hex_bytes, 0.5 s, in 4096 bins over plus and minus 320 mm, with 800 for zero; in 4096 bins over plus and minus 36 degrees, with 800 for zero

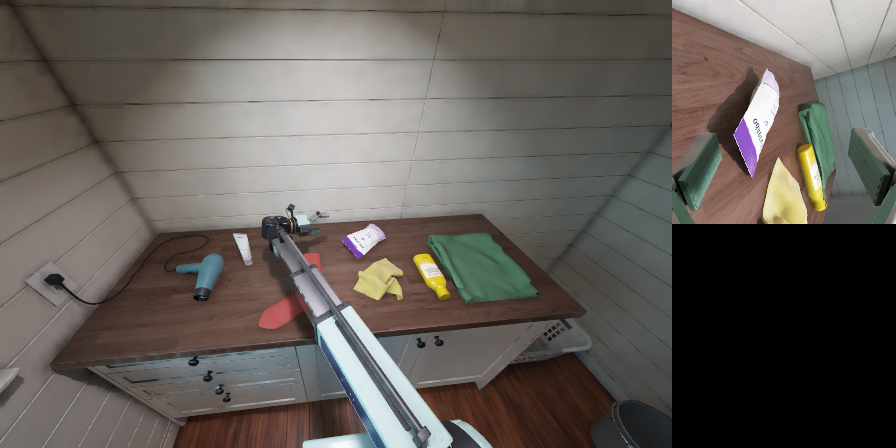R -53 577 773, 83 25 50, 38 -91 -17, 96. Base. Head -6 37. Camera 734, 0 60 80, 100 0 0

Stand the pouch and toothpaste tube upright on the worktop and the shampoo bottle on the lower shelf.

80B8068157E47EA7D9009800800800800800
